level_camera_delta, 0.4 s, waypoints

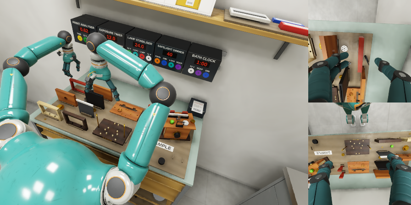R -171 493 559, 0 100 0, -94 0 33, 126, tips 0 -75 146, 12 74 147, -12 74 147. L -458 646 912, 0 100 0, 34 0 94, 62, tips 0 45 146, 12 -34 147, -12 -34 147. Base. Camera 823, 9 68 73, 99 -13 0

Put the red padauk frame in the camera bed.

R500500500 L499540506501500500475t500483500i500509500m500509500 B500500500
